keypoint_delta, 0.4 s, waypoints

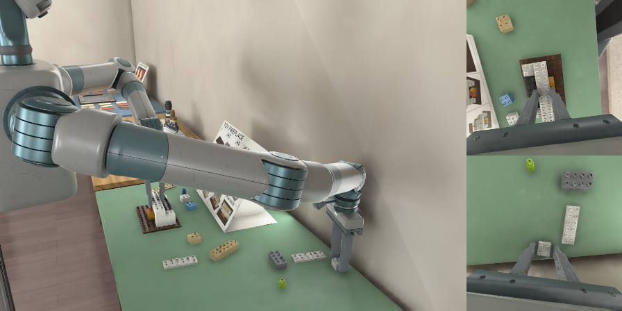R 296 655 945, 0 100 0, -17 0 99, 47. L -270 608 1237, 1 100 0, -94 1 -35, 30. Base. Camera 675, 0 34 94, 100 0 0

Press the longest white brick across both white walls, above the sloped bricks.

R499501500494500538507500461 L500500500484500493512501504 B500500500
